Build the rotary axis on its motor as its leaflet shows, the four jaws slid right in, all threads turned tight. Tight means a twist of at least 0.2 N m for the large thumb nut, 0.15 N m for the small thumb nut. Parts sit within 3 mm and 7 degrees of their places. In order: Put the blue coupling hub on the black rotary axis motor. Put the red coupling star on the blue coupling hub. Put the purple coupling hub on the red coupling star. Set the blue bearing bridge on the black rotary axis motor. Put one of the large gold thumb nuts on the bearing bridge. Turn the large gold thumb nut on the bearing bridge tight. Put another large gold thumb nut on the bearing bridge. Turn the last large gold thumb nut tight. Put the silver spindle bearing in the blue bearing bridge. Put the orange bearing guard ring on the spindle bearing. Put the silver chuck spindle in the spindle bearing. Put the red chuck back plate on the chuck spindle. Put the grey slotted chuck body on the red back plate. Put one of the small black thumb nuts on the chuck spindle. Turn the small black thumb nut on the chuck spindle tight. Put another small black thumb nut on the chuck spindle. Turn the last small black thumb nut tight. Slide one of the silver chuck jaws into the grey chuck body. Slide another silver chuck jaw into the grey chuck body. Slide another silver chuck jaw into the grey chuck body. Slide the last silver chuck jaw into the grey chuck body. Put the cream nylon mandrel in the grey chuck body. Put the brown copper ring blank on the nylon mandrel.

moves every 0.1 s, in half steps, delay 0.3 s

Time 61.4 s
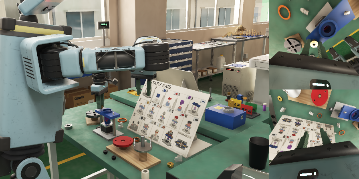C516 R511595565502600500409502542040e518537488 L453624602500600501461501408026e396551649

L500500500
hold
hold
hold
L500500500500500500510
L500500500500500500508
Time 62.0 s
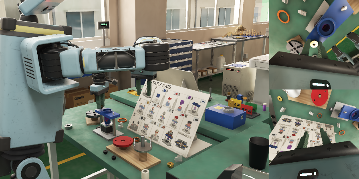C516 R511596565502600500409502542040e518537488 L453624602500600501459501409026e396551649

hold
hold
L500502500500496500500
L499502502500464500500
L499504502500422500500
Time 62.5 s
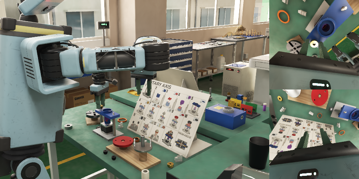C516 R511595565502600500409502542040e518537488 L453624602500600501459501409034e396551649

L498502499500396500500
L498500499500390500500
L500498500500392500500e498510499
L500498500500392500500
L500498500500390500500
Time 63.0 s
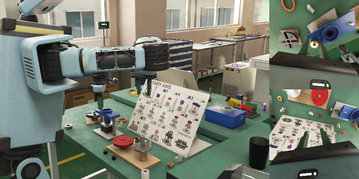C516 R511595565502600500409502542040e518537488 L453624602500600501506501400034e395554649

L500500500500390500500
L500500500502392501500
L501502498500392500500e499512498
L501500498500390500500
L500500500500390500500
